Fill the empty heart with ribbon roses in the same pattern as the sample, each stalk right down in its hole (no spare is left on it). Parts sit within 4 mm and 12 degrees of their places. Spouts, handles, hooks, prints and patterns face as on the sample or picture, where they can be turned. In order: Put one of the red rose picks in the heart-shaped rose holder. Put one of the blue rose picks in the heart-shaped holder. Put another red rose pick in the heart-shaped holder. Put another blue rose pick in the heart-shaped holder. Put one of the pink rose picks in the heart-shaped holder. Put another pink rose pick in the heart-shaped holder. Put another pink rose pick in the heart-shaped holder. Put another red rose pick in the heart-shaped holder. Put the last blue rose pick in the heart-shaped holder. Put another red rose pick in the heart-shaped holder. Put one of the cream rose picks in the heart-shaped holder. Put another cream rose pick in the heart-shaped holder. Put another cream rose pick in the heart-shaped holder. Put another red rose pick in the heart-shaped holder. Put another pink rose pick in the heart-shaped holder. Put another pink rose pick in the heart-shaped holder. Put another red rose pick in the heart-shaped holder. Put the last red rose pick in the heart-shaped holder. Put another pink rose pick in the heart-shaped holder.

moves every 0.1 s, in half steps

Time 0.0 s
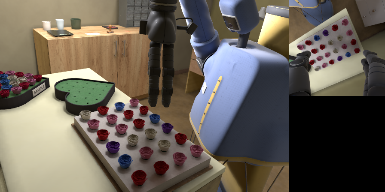C526 R512555389500600500507500400152t500408677i515590678m485590678e531469501

R503498500
B498502506
B494507520
B489514538
B485518550
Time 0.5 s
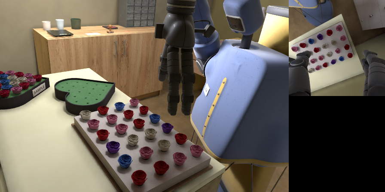C526 R524555377501600500515500401152t500408677i515590678m485590678e533469493

B484519554
R502498501 B485517550
B489513537
B495507519
hold
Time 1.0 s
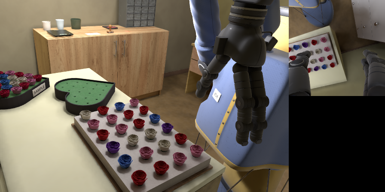C526 R547555359500600501528501404152t500408677i515590678m485590678e541469473

hold
hold
hold
hold
hold
hold
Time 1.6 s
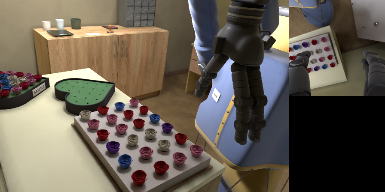C526 R546555359500600500528500404152t500408677i515590678m485590678e541469473

R495500509500510503500t500507500i500494500m500494500e506492508
R486500520501522506500t500512500i500488500m500488500e510486519
R472502534499526507500t500511500i500489500m500489500e496488530
R459504547499526507500t500509499i500490499m500490499e480492540
R445508561499526507500t500507499i500489499m500489499e485484555
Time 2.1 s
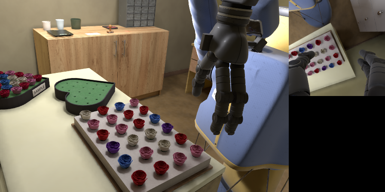C526 R540556366496600501510501401132t500422677i515576678m485576678e540467479

R437510570501526508500t500506500i500489500m500489500e483482561
R435508573501526508500t500506500i500488500m500488500e473490558
R432510573502526507500t500507500i500488500m500488500e464498556
R432510573502526507500t500508500i500488500m500488500e467500556
R434508570501526508500t500508500i500488500m500488500e472500552
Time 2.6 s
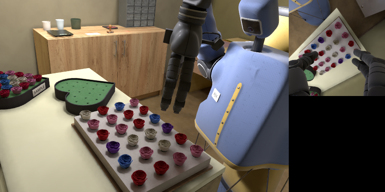C526 R521560386490599503485501401103t500433677i515558678m485558678e533464496

R441508565501526508500t500509500i500488500m500488500e487494547
R450508557502526507500t500509500i500488500m500488500e512484539
R463504542502526507500t500509500i500488500m500488500e518486522
R476502526501524508500t500509500i500488500m500488500e508494509
R488502511501514506500t500510500i500488500m500488500
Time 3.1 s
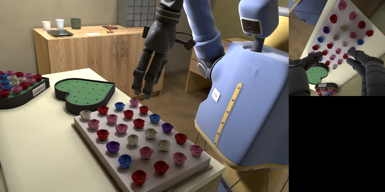C526 R508562400485599506462500408071t500446677i515540678m485540678e533462506

Rt500512500i500489500m500489500
R503498500t500512500i500495500m500495500
R503498500502500501500t500512500i500496500m500496500
Rt500512500
Rt500503499i500496499m500496499
